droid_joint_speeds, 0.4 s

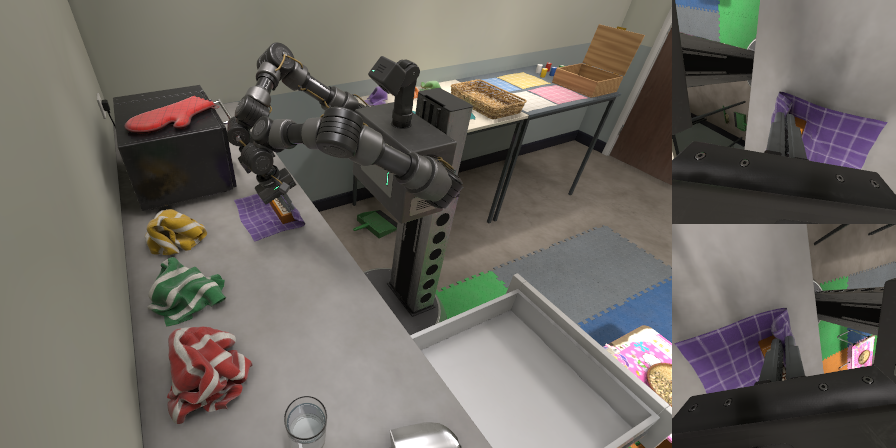R joints 132 11 -132 94 -64 61 -107, 467 -161 993, -40 0 -92, -92 0 40, 6. L joints 127 -3 -123 82 -65 65 81, 467 35 994, -39 0 -92, 92 0 -39, 2. Torso joints 607. Camera 766 1016 1739, -33 -70 -63, -90 43 0

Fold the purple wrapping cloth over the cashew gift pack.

[-0.20, -0.23, -0.25, -0.41, -0.12, 0.28, -0.41, 0.96, -0.13, -0.26, -0.45, -0.42, 0.08, 0.44, -0.31, 0.97, 0.000]
